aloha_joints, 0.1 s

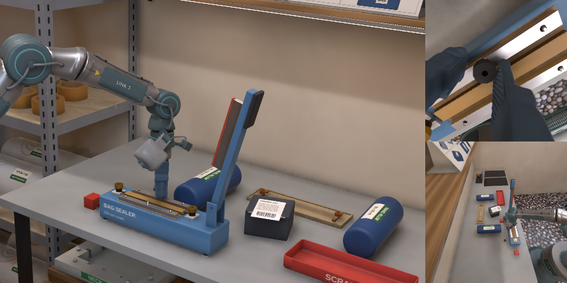R joints 45 32 86 -7 65 -158, 425 -438 98, -11 -5 -99, -89 -44 12, 32. Torso joints 19. Base. Camera -1103 -1044 854, 90 27 -34, 31 -95 4
[0.789, 0.558, 1.503, -0.124, 1.127, -2.759, 0.36, 0.019, 0.000, 0.000, 0.000]

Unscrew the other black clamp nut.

[0.793, 0.564, 1.492, -0.109, 1.156, -2.554, 0.43, 0.019, 0.000, 0.000, 0.000]
